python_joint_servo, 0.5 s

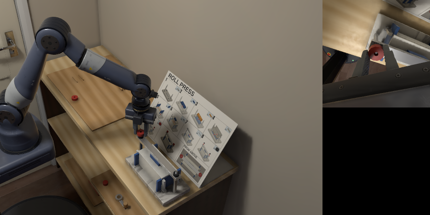R joints 38 38 80 0 61 -74, 439 -300 153, 0 0 -100, 58 -81 0, 31. Torso joints 563. Base. Camera -165 -1126 1122, 50 59 -63, 78 -62 4
arm.servo_j([0.670, 0.665, 1.403, 0.003, 1.070, -1.296])
arm.gripper.move(0.031)
torso.move(0.563)
base.move(0.000, 0.000, 0.000)

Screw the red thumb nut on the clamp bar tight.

arm.servo_j([0.668, 0.668, 1.400, 0.001, 1.071, -0.613])
arm.gripper.move(0.000)
